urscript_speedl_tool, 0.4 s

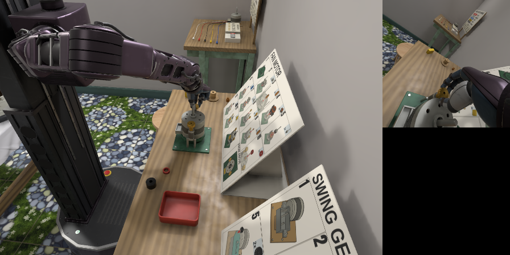R 15 468 692, 0 100 0, 44 0 90, 15, tips 10 26 103, 21 55 105, 4 53 104, -8 34 51, -18 34 46. Base. Camera 578, 0 63 78, 100 0 0

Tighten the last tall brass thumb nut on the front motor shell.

speedl(in_tool([0.003, -0.001, 0.001, 0.02, 0.00, 0.70]), a=5)
rq_move(250)
set_thumb([-0.005, -0.050, 0.024])
set_index([0.003, 0.025, 0.009])
set_middle([0.003, 0.025, 0.010])
set_ring([-0.002, 0.000, -0.006])
set_little([-0.001, 0.000, -0.005])
set_base([0.000, 0.000, 0.000])
